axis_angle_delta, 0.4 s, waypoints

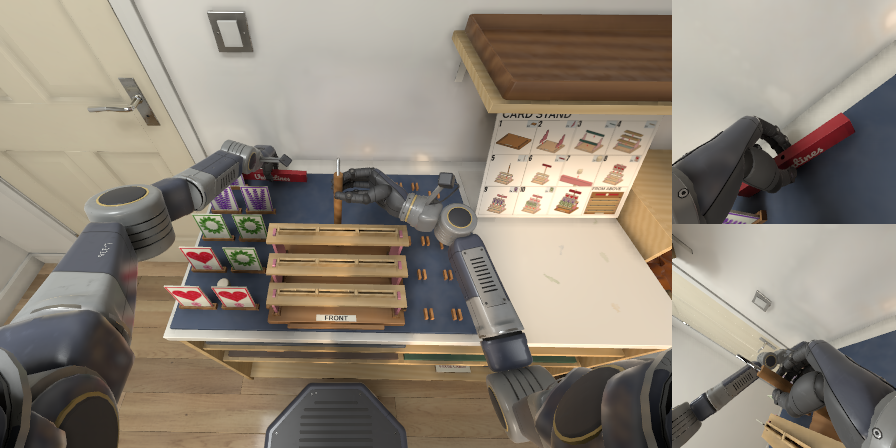R 506 -7 244, -15 99 0, 99 15 0, 16, tips 15 31 124, 22 62 126, 4 63 125, -12 64 121, -27 61 110. L 761 202 39, 14 -1 -99, -99 7 -14, 23, tips 15 -28 125, 24 -65 126, 6 -66 126, -10 -40 66, -22 -39 60. Base. Head 0 54. Camera 107 0 682, 58 0 -82, 0 -100 0

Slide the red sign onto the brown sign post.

right position: -0.1 -0.1 -0.1; rotation: -0.51 0.65 0.56 0.2; gripper: 3.3; thumb: 0.0 -0.9 0.1; index: -0.1 0.8 -0.1; middle: 0.0 0.8 -0.1; ring: 0.0 0.7 0.0; little: 0.0 1.2 0.0
left position: 0.0 0.0 -0.1; rotation: -0.05 0.30 0.95 0.5; gripper: 0.1; thumb: 0.0 -0.5 -0.1; index: 0.0 0.5 -0.1; middle: 0.0 0.5 -0.1; ring: 0.0 0.0 0.0; little: 0.0 0.0 -0.1
base: 0.0 0.0 0.0
